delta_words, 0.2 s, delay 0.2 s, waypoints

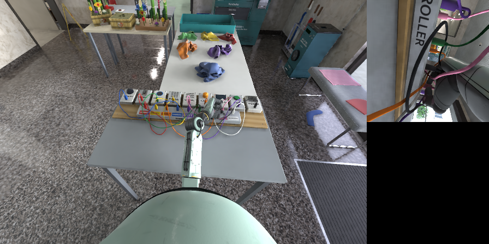R 230 642 615, 90 37 22, -17 -18 97, 0, tips 20 42 129, 24 67 132, 8 54 76, -14 51 67. Base. Camera 707, 0 77 63, 100 0 0

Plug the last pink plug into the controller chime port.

R right 1 down 12 tipnear 1t506526484i506475482m500500500r500500500 B500500500
